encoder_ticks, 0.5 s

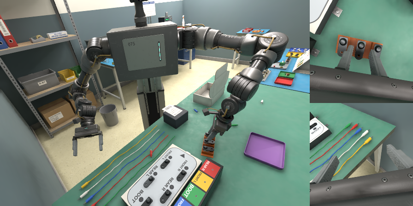R joints -22 41 -9 132 -1 -47 -140, 439 -338 97, 84 7 -53, 9 -100 0, 110. L joints 86 47 -112 107 -57 8 -150, 436 264 81, -17 -30 -94, -88 47 0, 36. Torso joints 791. Base. Camera 946 -2 645, -84 2 -54, 9 99 -11
1801,2514,1944,3547,2034,1516,454,110,3029,2583,776,3260,1397,2142,341,36,791,0,0,2048

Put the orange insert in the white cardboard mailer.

1802,2514,1944,3546,2034,1515,454,110,2996,2573,770,3232,1420,2127,323,36,791,0,0,2048
